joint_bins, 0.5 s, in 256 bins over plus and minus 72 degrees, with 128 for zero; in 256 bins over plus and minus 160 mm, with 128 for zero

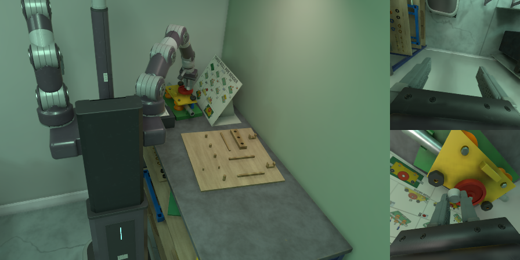R joints 37 55 9 74 0 27 1, 508 -521 162, 22 -16 -96, 61 79 0, 25. L joints 4 3 14 110 0 53 -4, 387 208 366, 0 0 -100, 0 100 0, 94. Torso joints 900. Base. Camera -1131 79 1082, 76 -31 -58, -32 -94 8

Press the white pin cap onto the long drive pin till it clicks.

124 147 119 103 127 143 127 1 128 128 128 128 128 128 128 255 128 128 128 128
